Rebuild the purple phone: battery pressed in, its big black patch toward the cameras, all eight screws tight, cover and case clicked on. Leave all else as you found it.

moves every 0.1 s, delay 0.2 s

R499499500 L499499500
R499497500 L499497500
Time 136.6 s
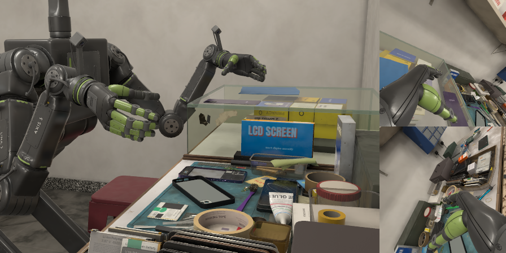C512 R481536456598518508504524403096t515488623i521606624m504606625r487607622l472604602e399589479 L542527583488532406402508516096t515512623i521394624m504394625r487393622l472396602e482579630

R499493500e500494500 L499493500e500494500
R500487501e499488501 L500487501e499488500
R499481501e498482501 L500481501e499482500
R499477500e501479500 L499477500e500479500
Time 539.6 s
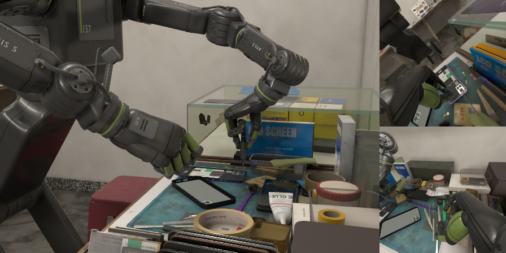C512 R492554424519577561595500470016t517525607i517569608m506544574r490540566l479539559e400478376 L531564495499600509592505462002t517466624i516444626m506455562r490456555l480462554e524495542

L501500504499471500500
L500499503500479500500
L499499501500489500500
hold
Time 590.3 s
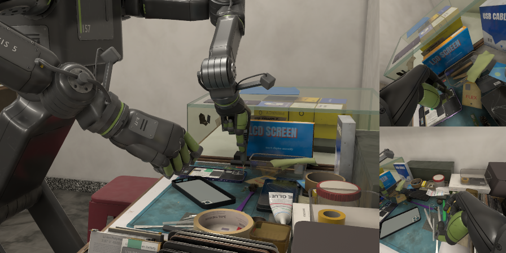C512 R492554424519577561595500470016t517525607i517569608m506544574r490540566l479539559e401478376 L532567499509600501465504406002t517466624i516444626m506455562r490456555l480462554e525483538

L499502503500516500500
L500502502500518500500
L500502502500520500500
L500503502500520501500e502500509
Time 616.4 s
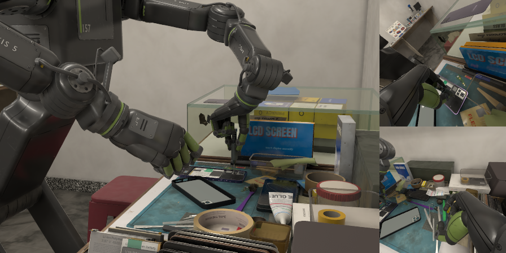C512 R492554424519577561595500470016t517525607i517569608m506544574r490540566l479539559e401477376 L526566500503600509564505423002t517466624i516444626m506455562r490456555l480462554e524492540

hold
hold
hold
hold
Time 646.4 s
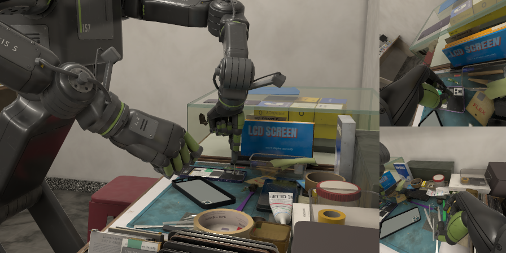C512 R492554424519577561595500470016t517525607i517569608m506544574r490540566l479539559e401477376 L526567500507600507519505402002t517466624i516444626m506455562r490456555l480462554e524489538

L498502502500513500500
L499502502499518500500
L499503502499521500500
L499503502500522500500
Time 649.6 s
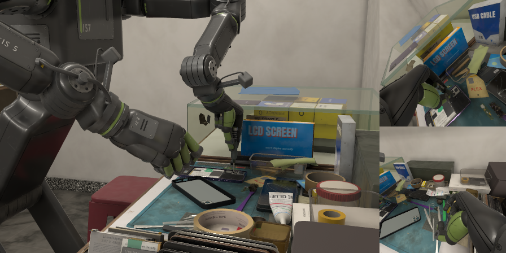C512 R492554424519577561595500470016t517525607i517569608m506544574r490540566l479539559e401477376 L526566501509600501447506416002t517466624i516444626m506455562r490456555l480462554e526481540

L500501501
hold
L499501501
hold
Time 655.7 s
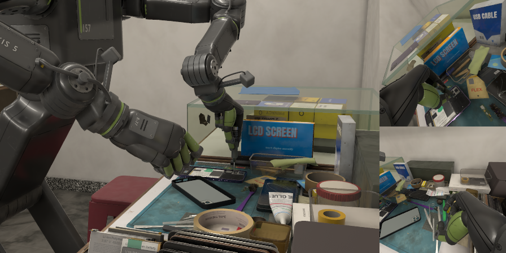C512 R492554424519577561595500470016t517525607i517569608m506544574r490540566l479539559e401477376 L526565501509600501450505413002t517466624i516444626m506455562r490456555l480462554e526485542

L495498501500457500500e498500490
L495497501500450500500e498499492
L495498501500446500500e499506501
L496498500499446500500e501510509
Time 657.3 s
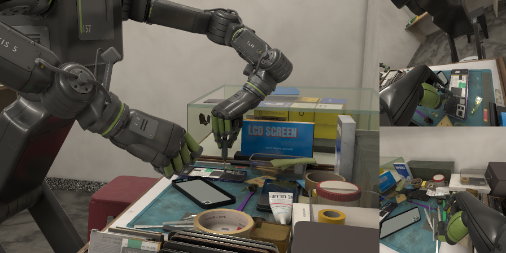C512 R492554424519577561595500470016t517525607i517569608m506544574r490540566l479539559e400478376 L521565501492600506595506531002t517466624i516444626m506455562r490456555l480462554e525495568

L499501501
L499503502
L499504502
L500502501
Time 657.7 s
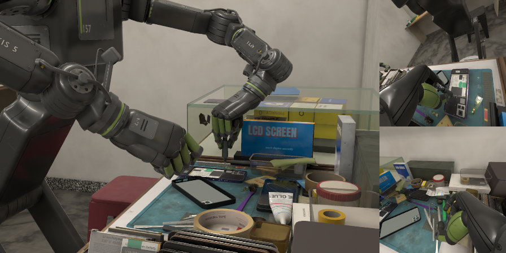C512 R492554424519577561595500470016t517525607i517569608m506544574r490540566l479539559e400478376 L521565501492600506595506530002t517466624i516444626m506455562r490456555l480462554e525495568

L500501501
L499502501
hold
L500503501
L500503502
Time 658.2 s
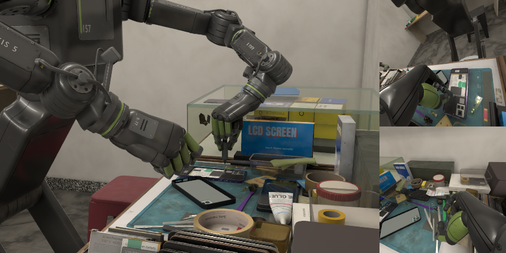C512 R492554424519577561595500470016t517525607i517569608m506544574r490540566l479539559e400478376 L521566501492600506595506530002t517466624i516444626m506455562r490456555l480462554e525496567

hold
hold
hold
L499502502500506500500
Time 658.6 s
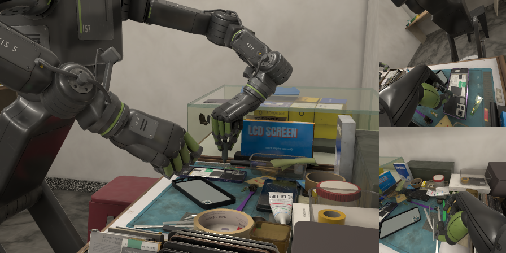C512 R492554424519577561595500470016t517525607i517569608m506544574r490540566l479539559e401478376 L521566500492600506595506530002t517466624i516444626m506455562r490456555l480462554e525496567

L499502502500513500500
L499502502500518500500
L499502502500521500500
L499502502500522500500
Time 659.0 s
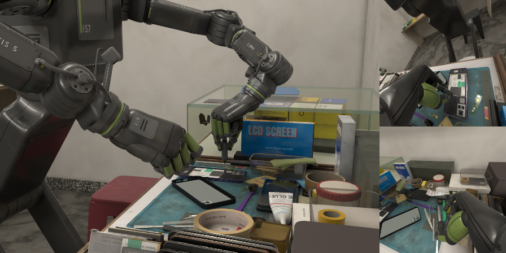C512 R492554424519577561595500470016t517525607i517569608m506544574r490540566l479539559e401478376 L521566501493600506597506522002t517466624i516444626m506455562r490456555l480462554e525496565

L499502502500523500500
L499502502500523500500
L499502502500523500500
L499502502500522499500
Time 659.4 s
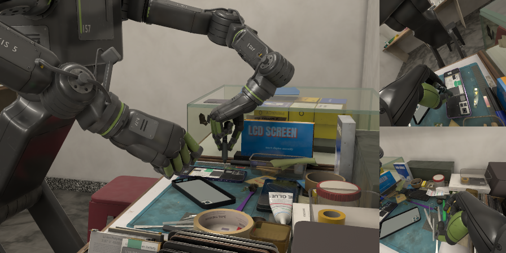C512 R492554424519577561595500470016t517525607i517569608m506544574r490540566l479539559e401478376 L521566501495600508599506486002t517466624i516444626m506455562r490456555l480462554e526495555

L499502502500522499500
L499502502500523500500
L499502502500523500500
L499502502500523500500
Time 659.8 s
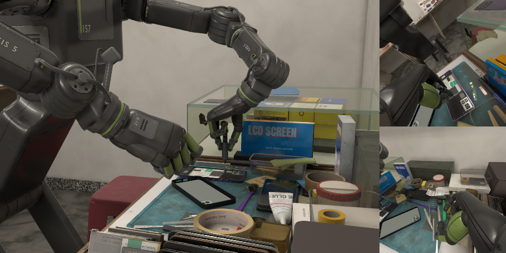C512 R492554424519577561595500470016t517525607i517569608m506544574r490540566l479539559e401478376 L521566501498600509591505459002t517466624i516444626m506455562r490456555l480462554e525494550

L499502502500522500500
L499502502501520500500
L499502502500516500500
L499502502500510500500
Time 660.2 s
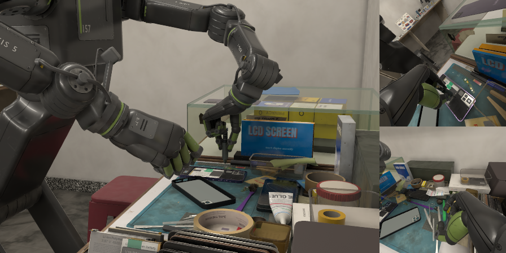C512 R492554424519577561595500470016t517525607i517569608m506544574r490540566l479539559e401478376 L520566501501600509573505431002t517466624i516444626m506455562r490456555l480462554e525493544

hold
hold
hold
hold
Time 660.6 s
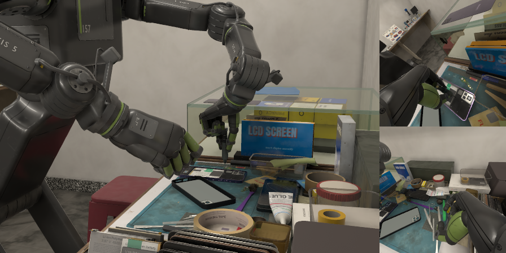C512 R492554424519577561595500470016t517525607i517569608m506544574r490540566l479539559e401478376 L520566501502600509561506421002t517466624i516444626m506455562r490456555l480462554e525492542

hold
hold
hold
hold
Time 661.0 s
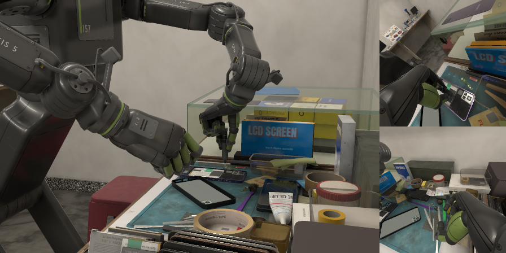C512 R492554424519577561595500470016t517525607i517569608m506544574r490540566l479539559e401478376 L520566501502600509561506421002t517466624i516444626m506455562r490456555l480462554e525492542

hold
hold
L499502501500506500500
L499502502500513500500
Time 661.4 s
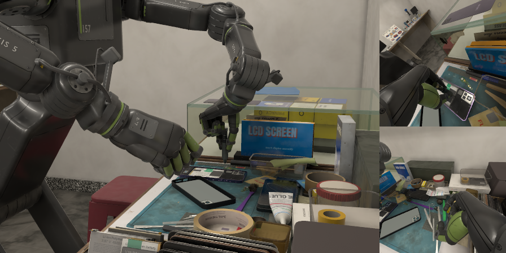C512 R492554424519577561595500470016t517525607i517569608m506544574r490540566l479539559e401478376 L520566501502600509561506421002t517466624i516444626m506455562r490456555l480462554e525492542

L499502502500519500500
L499502502500521500500
L499502502500522500500
L499502502499523500500
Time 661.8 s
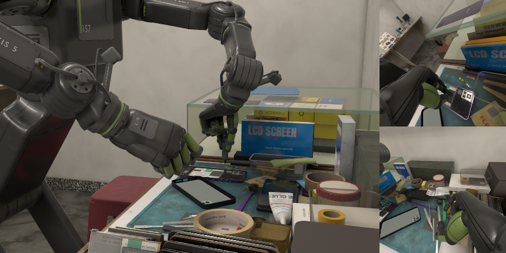C512 R492554424519577561595500470016t517525607i517569608m506544574r490540566l479539559e401478376 L520566502504600509547506412002t517466624i516444626m506455562r490456555l480462554e525491541

L499502502500523500500
L499502502500522500500
L500502502500522500500
L500502503500523500500
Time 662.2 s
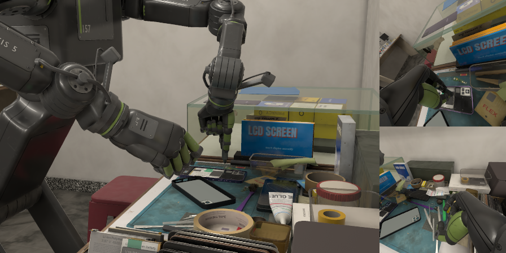C512 R492554424519577561595500470016t517525607i517569608m506544574r490540566l479539559e401478376 L520566502507600507512506401002t517466624i516444626m506455562r490456555l480462554e525488539

L499502503500523500500
L499502502500523500500
L500503502500522500500
L500502502500522500500
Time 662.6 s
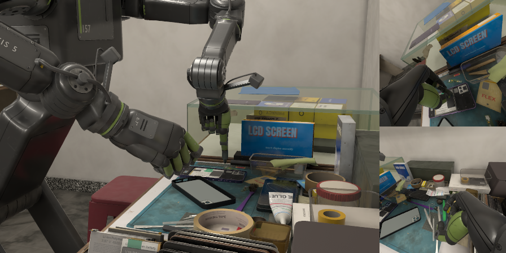C512 R492554424519577561595500470016t517525607i517569608m506544574r490540566l479539559e401478376 L520566502509600504480506402002t517466624i516444626m506455562r490456555l480462554e525485539

L499502502500520500500
L499502502500516501500
L499502502500510501500
hold
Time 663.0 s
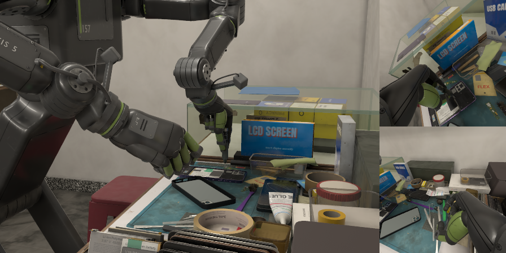C512 R492554424519577561595500470016t517525607i517569608m506544574r490540566l479539559e401478376 L521566502510600501454506411002t517466624i516444626m506455562r490456555l480462554e525482539

hold
hold
hold
hold
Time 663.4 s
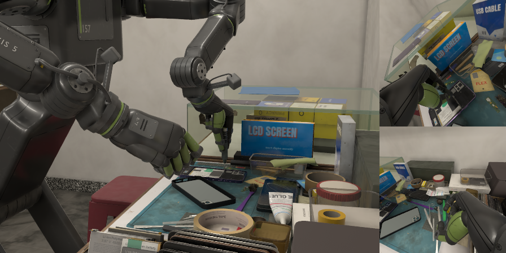C512 R492554424519577561595500470016t517525607i517569608m506544574r490540566l479539559e401478376 L521566502509600501446505416002t517466624i516444626m506455562r490456555l480462554e526481539

hold
hold
hold
hold
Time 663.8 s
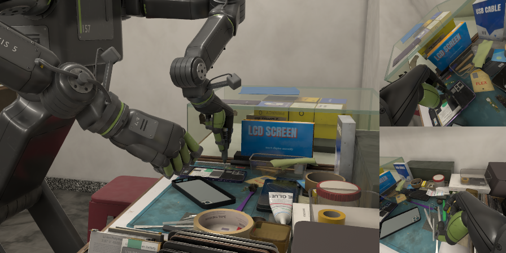C512 R492554424519577561595500470016t517525607i517569608m506544574r490540566l479539559e401478376 L521566502509600501446505416002t517466624i516444626m506455562r490456555l480462554e526481539

hold
L500502502500506500500
L500502503500513500500
L500502503500518500500
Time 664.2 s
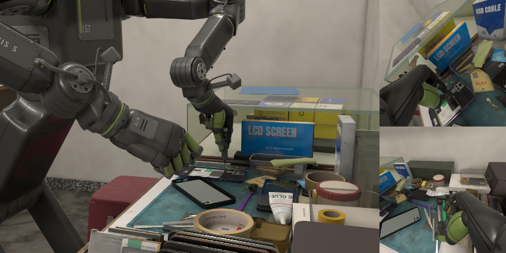C512 R492554424519577561595500470016t517525607i517569608m506544574r490540566l479539559e401478376 L521566502509600501446505416002t517466624i516444626m506455562r490456555l480462554e526481539

L500502502500521500500e502499508
L500502502500523500500e502504513
L499502502500523500500e503507517
L499502502500522500500e502507516
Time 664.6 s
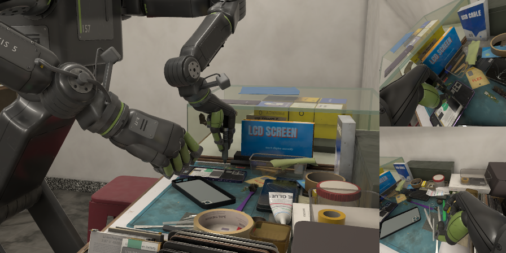C512 R492554424519577561595500470016t517525607i517569608m506544574r490540566l479539559e401478376 L521566503509600498428506431002t517466624i516444626m506455562r490456555l480462554e526479542

L500502502500522500500
L500502502500523500500
L500502502500523500500
L500502501500522501500
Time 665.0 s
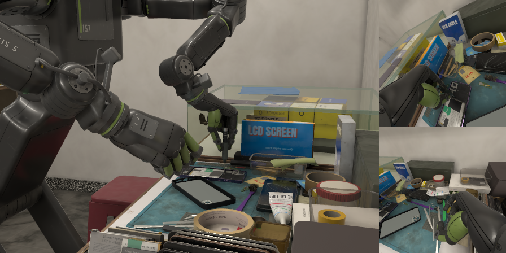C512 R492554424519577561595500470016t517525607i517569608m506544574r490540566l479539559e401478376 L521567503508600495408506462002t517466624i516444626m506455562r490456555l480462554e528479549

L500502501500522501500
L500502502500523500500
L499502502500523500500e501496518
L499502502500520500500e500503523
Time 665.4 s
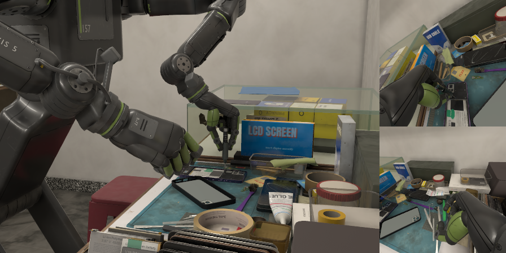C512 R492554424519577561595500470016t517525607i517569608m506544574r490540566l479539559e401478376 L522567502506600493400505494002t517466624i516444626m506455562r490456555l480462554e528474555

L499502502500516500500e500507524
L499502502500510500500
hold
hold
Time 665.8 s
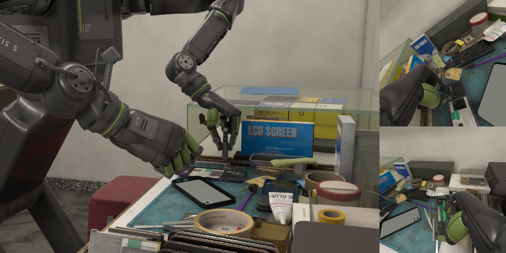C512 R492554424519577561595500470016t517525607i517569608m506544574r490540566l479539559e401477376 L522567502504600491402506520002t517466624i516444626m506455562r490456555l480462554e528474563

hold
hold
hold
hold
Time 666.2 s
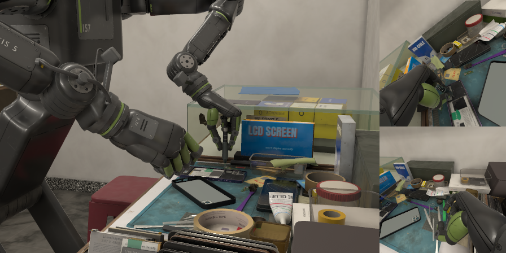C512 R492555424519577561595500470016t517525607i517569608m506544574r490540566l479539559e401477376 L522566502504600491403506521002t517466624i516444626m506455562r490456555l480462554e528474563

hold
hold
hold
hold
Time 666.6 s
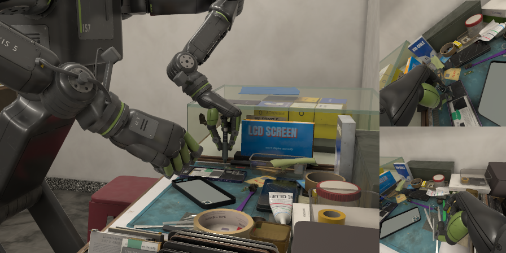C512 R492554424519577561595500470016t517525607i517569608m506544574r490540566l479539559e401477376 L522566502504600491403506521002t517466624i516444626m506455562r490456555l480462554e528474564

L499500501e500504503
L499498501e500506507
L499496502e499505508
L500493502500498500500e499503507
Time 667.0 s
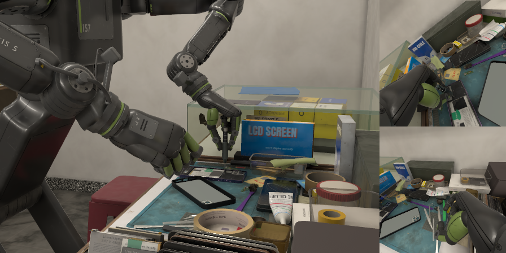C512 R492554424519577561595500470016t517525607i517569608m506544574r490540566l479539559e401477376 L522566502504600491403506522002t517466624i516444626m506455562r490456555l480462554e528476565

L499494501500492500500
L499498501500485500500
L499499501500475500500
L499499501500466500500e500518474
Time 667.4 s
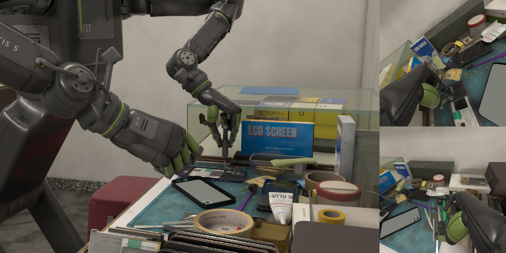C512 R492554424519577561595500470016t517525607i517569608m506544574r490540566l479539559e401477376 L522565503504600492402505516002t517466624i516444626m506455562r490456555l480462554e528477566

L498499500500457500500e499519467
L498498500500450500500e497515464
L497498501500446500500e496507464
L498498500500445500500e495507470
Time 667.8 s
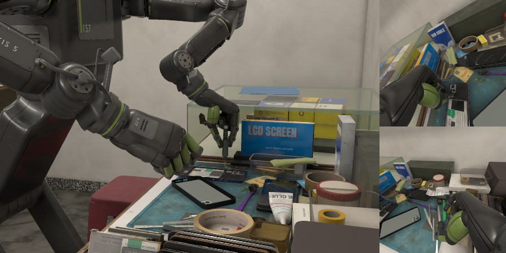C512 R492555424519577561595501470016t517525607i517569608m506544574r490540566l479539559e401478376 L522565503507600495405505468002t517466624i516444626m506455562r490456555l480462554e528484556

L499498500500446500500e495503475
L499499500500446500500e496499479
L499499499500445500500e497497485
L498499499500446500500e498502492
